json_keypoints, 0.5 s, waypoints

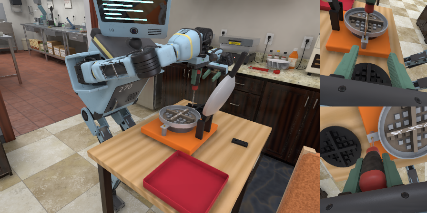R 466 81 238, -2 1 -100, -5 -100 -1, 29. L 456 261 213, -8 -92 -39, -100 9 -1, 50. Base. Camera 877 -756 520, -54 73 -42, 79 61 5
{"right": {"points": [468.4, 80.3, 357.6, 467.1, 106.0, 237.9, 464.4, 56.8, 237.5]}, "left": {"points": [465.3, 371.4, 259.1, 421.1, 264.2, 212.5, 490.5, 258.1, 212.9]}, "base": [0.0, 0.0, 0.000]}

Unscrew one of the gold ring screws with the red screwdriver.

{"right": {"points": [464.7, 78.1, 357.6, 473.6, 85.7, 237.8, 454.8, 78.1, 237.6]}, "left": {"points": [465.1, 371.6, 259.0, 421.0, 264.4, 212.4, 490.4, 258.3, 212.8]}, "base": [-0.1, 0.3, 0.000]}
